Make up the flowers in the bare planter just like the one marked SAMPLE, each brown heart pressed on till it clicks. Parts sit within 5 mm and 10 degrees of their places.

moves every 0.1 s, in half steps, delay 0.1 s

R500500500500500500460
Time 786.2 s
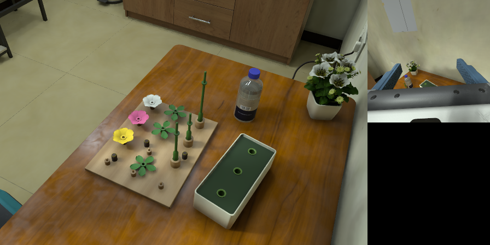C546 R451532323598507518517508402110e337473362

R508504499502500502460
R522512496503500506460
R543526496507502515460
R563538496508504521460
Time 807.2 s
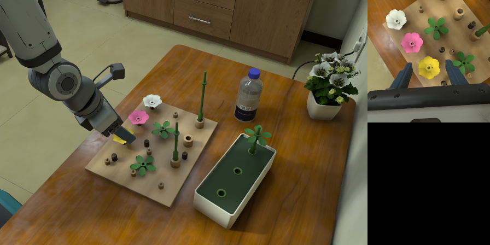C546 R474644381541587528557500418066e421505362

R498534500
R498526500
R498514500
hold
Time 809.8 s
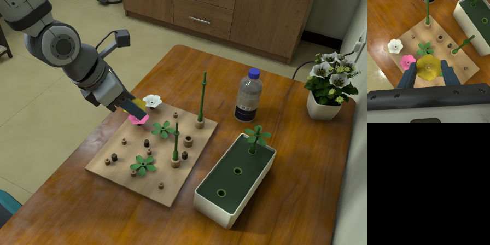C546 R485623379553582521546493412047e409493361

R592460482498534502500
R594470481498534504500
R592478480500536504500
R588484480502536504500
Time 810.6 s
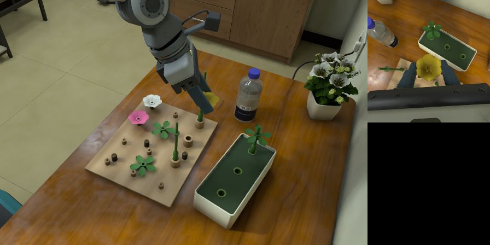C546 R520612372553585495501494400047e420504365

R580512485504536502500
R580516487504534500500
R572520486506530499500
R559524487506526499500
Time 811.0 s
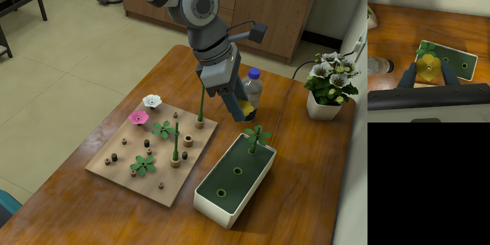C546 R539615368548586484473497404047e431518366

R541524492504518498500
R522522496502510498500
R508516499
hold
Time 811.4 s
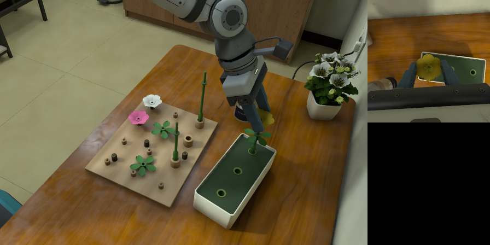C546 R549620366546587480460500409047e438530367

hold
hold
R500502500
R500504500
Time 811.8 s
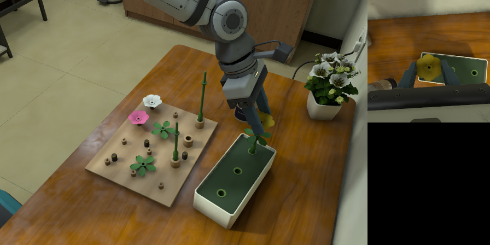C546 R549621366546587480459501409047e438531367

R500508500
R500510500
R500516500
R500520500
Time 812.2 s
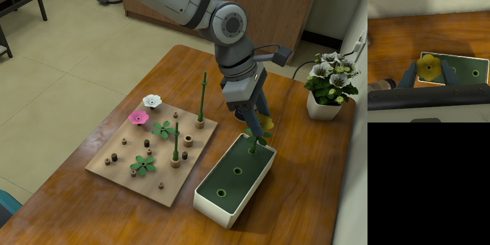C546 R549623366546587480459501409047e438532367

R498522500
R498520500
R500514500
hold
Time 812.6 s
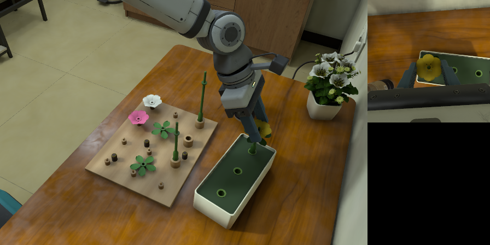C546 R549627366546587480459501409047e439534367

hold
hold
R500500500500500502513
R500498500
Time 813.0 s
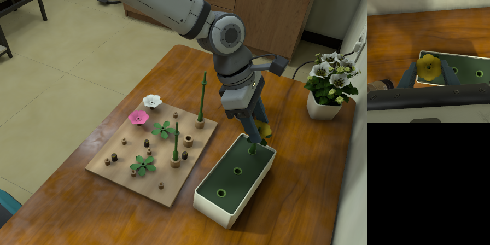C546 R549628366546587480459501409047e439535367

R500498500500500500500
R498494500
R498484500
R498472500
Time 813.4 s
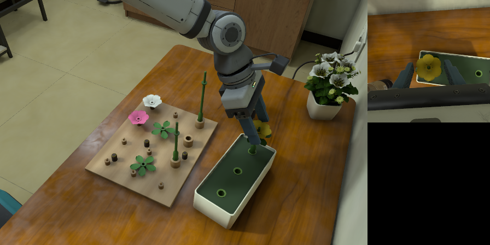C546 R549627366546587480459500409060e439535367

R490468499498496500500
R478468500496490500500
R454472500494480501500
R434476500492470501500
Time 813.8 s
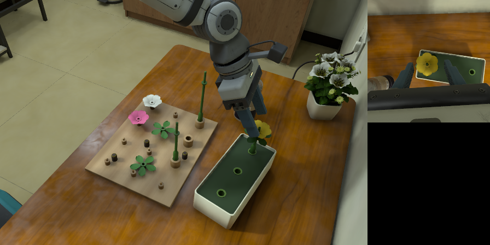C546 R546621366547586481464499407060e437529366

R420482499490466501500
R416488500492464501500
R415494502492464501500
R416496500494464499500
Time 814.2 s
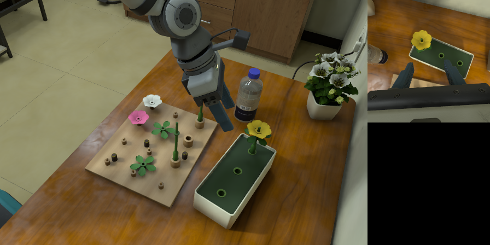C546 R529617366550585487489492401060e427512365

R413500502496462500500
R411504502496462500500
R407508502496462500500
R405512501498464498500
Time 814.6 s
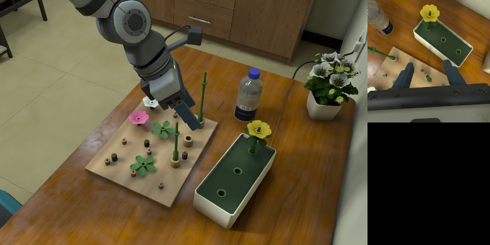C546 R511618366553585498516488402060e417501361

R403520503502464498500
R399530505504464500500
R397544507506464503500
R399554505506466505500
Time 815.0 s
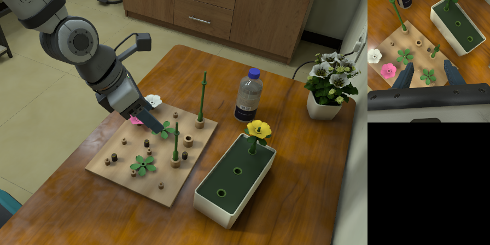C546 R490622367552584514541489410060e410494357

R411568504507472507500
R427576503509478509500
R452576502507486511500
R472568501503492510500
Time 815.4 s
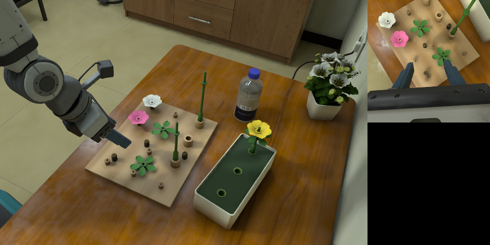C546 R473636368544585528558496419060e414497353

R486552501501496508500
R494534499
R498516500
hold
